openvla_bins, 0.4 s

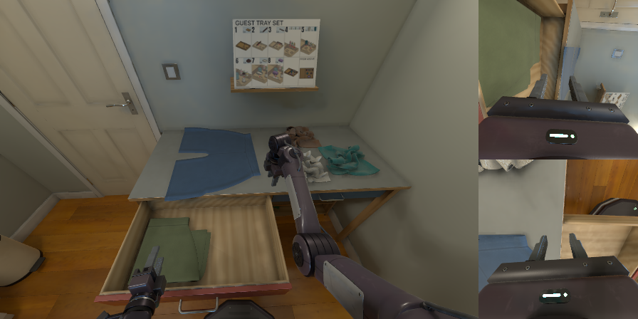R 151 91 736, 0 73 68, 17 67 -72, 44. L -269 318 526, -16 -38 91, -6 -92 -40, 44. Base. Head 0 43. Camera 1456, 0 -73 -68

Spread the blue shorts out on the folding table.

128 128 128 128 128 128 102 127 128 128 128 128 128 101 181 184 117 128 128
